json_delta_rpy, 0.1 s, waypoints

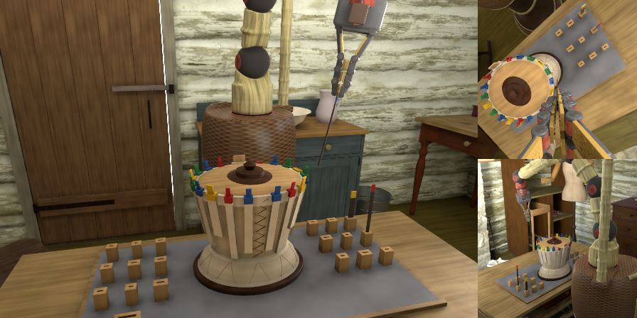R 603 -109 473, -10 -14 -99, 76 63 -17, 2. Base. Camera 1141 -642 551, -84 44 -32, 47 88 0

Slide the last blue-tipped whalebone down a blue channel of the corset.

{"arm": {"position": {"x": -13.0, "y": -29.9, "z": -2.4}, "rotation": {"roll": -0.4, "pitch": 1.8, "yaw": 6.0}, "grip": 0.00}, "base": {"forward": -0.4, "left": -0.4, "turn_left": 0.0}}
